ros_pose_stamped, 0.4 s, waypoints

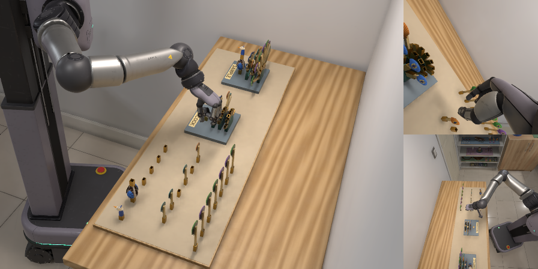R 503 -307 138, -6 -17 -98, 92 -38 1, 9, tips 13 24 105, 13 55 105, 6 36 62, -8 34 55. Base. Camera 447 -1345 1015, 3 74 -67, 100 1 6
pose: {position: {x: 0.5029, y: -0.3066, z: 0.1380}, orientation: {x: 0.828, y: 0.554, z: -0.069, w: 0.054}}
gripper: {position: 0.0093}
thumb: {thumb_x: 0.0129, thumb_y: 0.0236, thumb_z: 0.1045}
index: {index_x: 0.0127, index_y: 0.0550, index_z: 0.1050}
middle: {middle_x: 0.0057, middle_y: 0.0359, middle_z: 0.0622}
ring: {ring_x: -0.0083, ring_y: 0.0335, ring_z: 0.0551}
base: {forward: 0.0000, left: 0.0000, turn_left: 0.000}

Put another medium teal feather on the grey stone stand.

pose: {position: {x: 0.4535, y: -0.4237, z: 0.1092}, orientation: {x: 0.832, y: 0.555, z: 0.001, w: 0.000}}
gripper: {position: 0.0097}
thumb: {thumb_x: 0.0128, thumb_y: 0.0237, thumb_z: 0.1045}
index: {index_x: 0.0126, index_y: 0.0550, index_z: 0.1049}
middle: {middle_x: 0.0057, middle_y: 0.0360, middle_z: 0.0624}
ring: {ring_x: -0.0083, ring_y: 0.0338, ring_z: 0.0548}
base: {forward: 0.0000, left: 0.0001, turn_left: 0.000}
